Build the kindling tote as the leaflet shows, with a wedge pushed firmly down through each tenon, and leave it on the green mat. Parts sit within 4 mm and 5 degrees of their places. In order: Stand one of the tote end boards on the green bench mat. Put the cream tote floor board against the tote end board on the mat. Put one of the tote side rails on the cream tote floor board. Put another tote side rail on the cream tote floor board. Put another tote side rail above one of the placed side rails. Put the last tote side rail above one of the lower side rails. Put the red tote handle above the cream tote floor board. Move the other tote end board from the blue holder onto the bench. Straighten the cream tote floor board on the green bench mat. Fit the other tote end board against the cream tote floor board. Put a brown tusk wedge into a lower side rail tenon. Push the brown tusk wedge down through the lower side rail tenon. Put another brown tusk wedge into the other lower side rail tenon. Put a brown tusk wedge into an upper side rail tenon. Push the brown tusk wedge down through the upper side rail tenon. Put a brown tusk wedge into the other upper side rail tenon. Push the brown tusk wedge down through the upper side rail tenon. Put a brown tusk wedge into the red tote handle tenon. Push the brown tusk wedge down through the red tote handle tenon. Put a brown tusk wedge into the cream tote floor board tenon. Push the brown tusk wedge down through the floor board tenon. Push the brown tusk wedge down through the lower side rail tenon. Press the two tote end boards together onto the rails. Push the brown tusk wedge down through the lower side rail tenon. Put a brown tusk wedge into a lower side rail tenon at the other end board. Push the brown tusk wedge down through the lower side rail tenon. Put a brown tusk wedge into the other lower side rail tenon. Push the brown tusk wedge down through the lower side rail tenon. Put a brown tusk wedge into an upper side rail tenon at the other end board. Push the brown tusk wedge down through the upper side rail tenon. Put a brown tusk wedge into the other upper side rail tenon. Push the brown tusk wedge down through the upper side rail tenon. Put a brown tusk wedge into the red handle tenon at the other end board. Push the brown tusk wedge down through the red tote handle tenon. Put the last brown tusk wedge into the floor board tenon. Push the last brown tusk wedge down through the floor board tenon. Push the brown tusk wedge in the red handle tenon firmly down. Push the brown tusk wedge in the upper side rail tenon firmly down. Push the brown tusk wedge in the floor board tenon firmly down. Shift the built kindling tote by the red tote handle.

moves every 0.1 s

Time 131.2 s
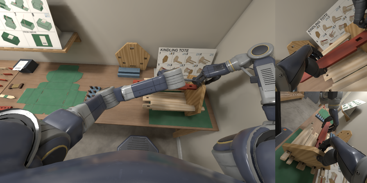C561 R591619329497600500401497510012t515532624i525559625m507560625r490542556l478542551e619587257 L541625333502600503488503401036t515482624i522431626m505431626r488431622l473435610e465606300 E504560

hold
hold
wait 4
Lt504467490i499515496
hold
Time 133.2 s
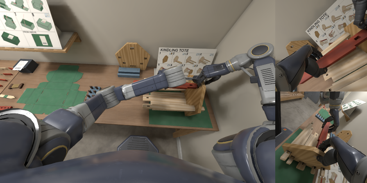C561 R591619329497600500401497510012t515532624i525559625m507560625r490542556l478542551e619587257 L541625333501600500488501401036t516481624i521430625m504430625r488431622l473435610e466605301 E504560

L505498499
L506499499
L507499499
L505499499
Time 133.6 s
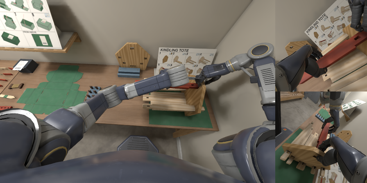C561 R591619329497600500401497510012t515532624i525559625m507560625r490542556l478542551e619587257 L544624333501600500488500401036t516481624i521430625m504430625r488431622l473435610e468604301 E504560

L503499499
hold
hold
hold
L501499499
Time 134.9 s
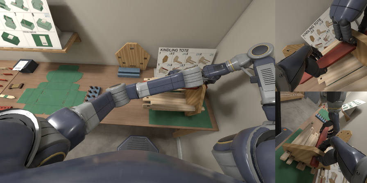C561 R591619329497600500401497510012t515532624i525559625m507560625r490542556l478542551e619587257 L557624332501600500488501401036t516481624i521430625m504430625r488431622l473435610e478599300 E504560

L505502499500500497500
L501502499500500497500
L500501499e496500502
hold
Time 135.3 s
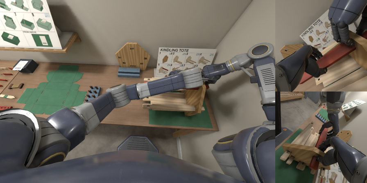C561 R591619329497600500401497510012t515532624i525559625m507559625r490542556l478542551e619587257 L558625332504600500488501401036t516481624i521430625m504430625r487431622l473435610e478600300 E504560

hold
hold
L500500499t502483497i500507499m500505499r500503499
Lt500501500i500501500m500501500r500501500
Lt500501500i500499500m500499500r500498500l500498500
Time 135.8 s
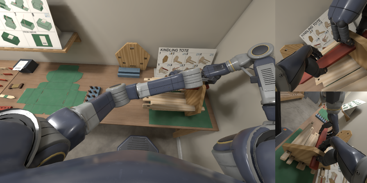C561 R591619329497600500401497510012t515532624i525559625m507559625r490542556l478542551e619587257 L558626332505600500488501401038t516482625i521429626m504430626r487431622l473435610e478600300 E504560

Lt500502500i500497500m500497500r500497500l500497500
Lt500502500i500496500m500496500r500496500l500495500
Lt500504500i500494500m500494500r500492500l500490500
Lt499502500i500496500r500494500l500488500
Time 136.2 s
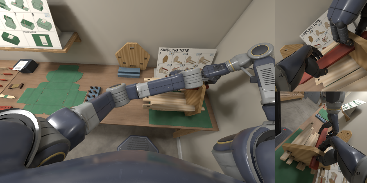C561 R591619329497600500401497510012t515532624i525559625m507560625r490542556l478542551e619587257 L558625332505600500488501401045t516485625i521425626m504425626r487426622l473429610e478599300 E504560

L499500500t499499500
hold
hold
L499496500t500499500
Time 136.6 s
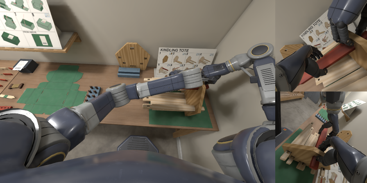C561 R591619329497600500401497510012t515532624i525559625m507560625r490542556l478542551e619587257 L558625332505600500488501401047t515485625i521422626m504423626r487422622l473420610e478599300 E504560

L499489500
L496482504
L490476511
L482475521501500500500
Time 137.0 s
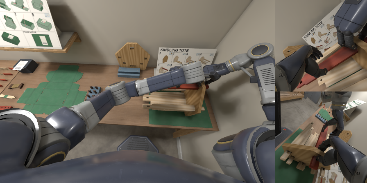C561 R591619329497600501401496510012t515532624i525559625m507560625r490542556l478542551e619587257 L556618335505600500488501401047t515484625i521422626m504422626r487422622l473420610e477597303 E504560

L474481530502499500500
L470485536502499500500
L469486537502500500500
L468487537503499501500e477493512
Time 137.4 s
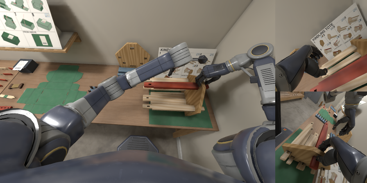C561 R591619329497600500401497510012t515533624i525559625m507560625r490542556l478542551e619587257 L546611348505600503489503401047t515484625i521422626m504422626r487422622l473420610e469595307 E504560

L469488537503499501500
L469488537502499501500
L469487537502499500500
L469489537503499500500
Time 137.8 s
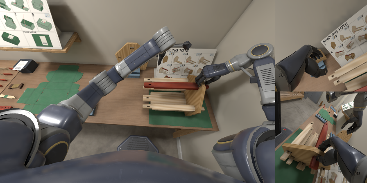C561 R591619329497600500401497510012t515533624i525559625m507560625r490542556l478542551e619587256 L532606365503600506490507401047t515484625i521422626m504422626r487422622l473420610e460592311 E504560

L468492537
L468495537503499501500
L468498538
L468500538503499500500
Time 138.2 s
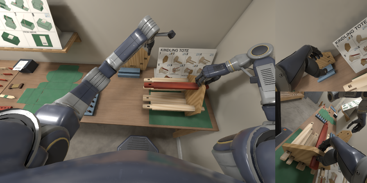C561 R591619329497600500401497510012t515533624i525559625m507560625r490542556l478542551e619587256 L516603385502599510491510401047t515484625i521422626m504422626r487422622l473420610e453590314 E504560

L468501538503499500500e485492505
L468501538503499501500
L468501538503499500500
L469501537503499500500
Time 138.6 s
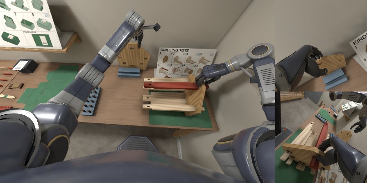C561 R591619329497600500401497510012t515533624i525559625m507560625r490542556l478542551e619587256 L501603402502599514492514401047t515484625i521422626m504422626r487422622l473420610e448586316 E504560

L471501535
L476500529502500500500
L484500520503500500500
L491500511
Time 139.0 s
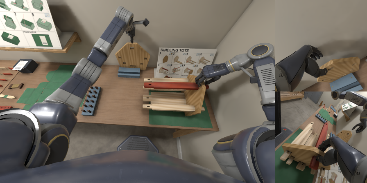C561 R591619329497600500401497510012t515533624i525559625m507560625r490542556l478542551e619587256 L490604415501599517492517402047t515484625i521422626m504422626r487422622l473420610e447581317 E504560

hold
L498500501500499501500
L499500501m499496500
hold
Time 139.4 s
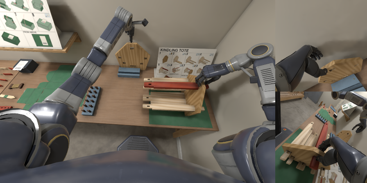C561 R591619329497600501401497510012t515533624i525559625m507560625r490542556l478542551e619587257 L489604417501598518493518402045t515484625i521422626m505426626r487422622l473420610e447581318 E504560

Li500499500m499497500
Lt500506501i501492501m500492501r500506498l500501500
Lt500516501i502485501m500483501r501523487l502516497
Lt500523499i503477499m501478501r502534467l506536482
Lt500521497i502480497m501472499r502529453l506538460
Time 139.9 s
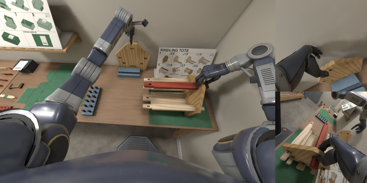C561 R591619330497600501401497511012t515533624i525559625m507560625r490542556l478542551e619587257 L489604416500598518493518402071t515499626i523407627m505419627r488446607l476439605e447581318 E504560

Lm501476498r502515463l503522457
Li501490498m501478497r501503482l501505473
Li501490497m501477495l500499488
Lt500501500i501489497m500474494r500499495
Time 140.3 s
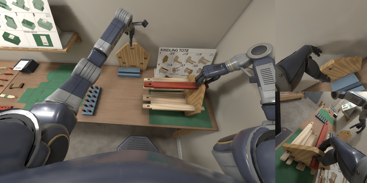C561 R591619330497600501401497511012t515533624i525559625m507560625r490542556l478542551e619587258 L489605416501598517493517402091t515512623i524402626m506410628r490460571l479461563e447582319 E504560

Li500488496m500472493l500500497
Li500488496m500470492r500500498
Li500486495m500469491r500500499
Li501486494m500467490
Li501485493m500465488
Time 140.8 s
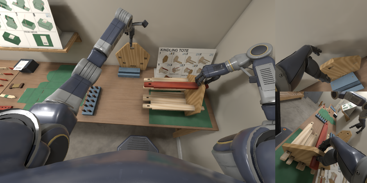C561 R591619330497600501401497511012t515533624i525559625m507560625r490542556l478542551e619587258 L489605416501599516493516402095t515512623i523399626m506405627r490460567l478461560e447582319 E504560

Li501485493m500464487
Li501484493m500463487
Li501484493
Lm500463487
Li501484492m500463487
L501494511
Li502483492m500463486
hold
Li502482492m500463486
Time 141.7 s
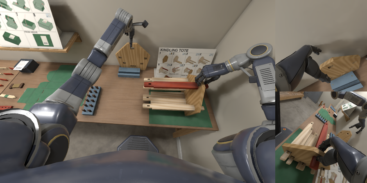C561 R591619331497600501401497511012t515533624i525559625m507560625r490542556l478542551e619587259 L489605415500599516493516401096t515512623i523396625m506401627r490460566l478461560e447582319 E504560

Lm500463486
Li502482491
hold
Li502484492
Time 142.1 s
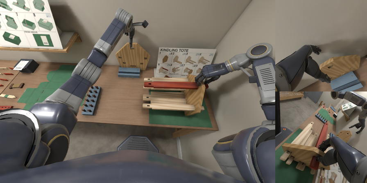C561 R591619331497600501401497511012t515533624i525559625m507560625r490542556l478542551e619587259 L489605415500599516493516401096t515512623i524395623m506400627r490460566l478461560e447582319 E504560

Li502486494
Li501488495m500463485
Li501490497
L501496512t500488501i500510502m500491496
L502501513t500483501i500518502m500504498
L502507513501500499500t500485501m500507498
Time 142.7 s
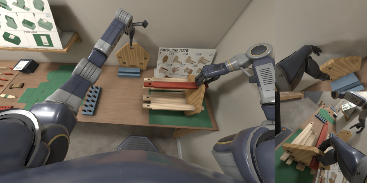C561 R591619331497600501401497511012t515533624i525559625m507560625r490542556l478542551e619587259 L489605416501599517493517402087t515505624i524400625m506407627r490460566l478461560e447582319 E504560

L502518511t500487500i500513500m501508498
L501525510t500486500i500512500m501513499
R502507501498499500500 L501526509t500487500i500512500m501506499
L500520506t500498500i500503500
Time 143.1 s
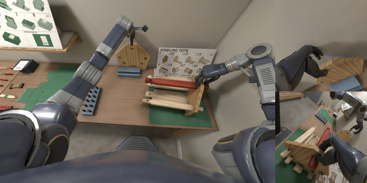C561 R591620331497600501401497511012t518533624i525561626m507559625r490542556l478542551e619587258 L490611418502598521494521402043t515485624i524421625m506431625r490460566l478461560e447585317 E504560

L500517503t501490499i500505499m500500499r500500498l500499499
L499515503t501479496i499510498m500504498r500500497l501500497
L499512503t502473494i499514498m500506498r500500497l501499497
L500508502t499504501i500500501m500490502r500500501l500500501
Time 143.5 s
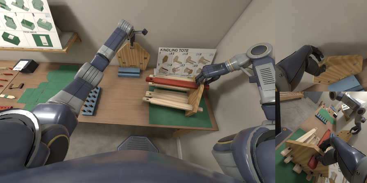C561 R591619330497600500401497511012t519534624i525562626m507559625r490542556l478542551e619587258 L490616418501598520494520402018t516468622i523432624m506439622r490460564l479461557e448586316 E504560

L500504500t499513503m500485504l500500502
Lt499515503m500484503
Lt500506501m500485502r500500501
Lt500501500m500486501
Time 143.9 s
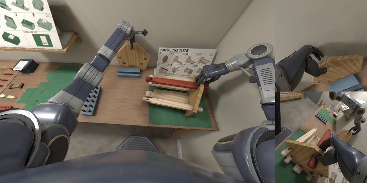C561 R591619330497600501401497511012t519534624i525562626m507559625r490542556l478542551e619587258 L490616418501598520494520402037t515482625i523427625m506431625r490460566l479461559e448586316 E504560

Lt500491500i500505500m500502501
Lm500505500
Li500505500m500506499
Lt500494499i500505500m500506499
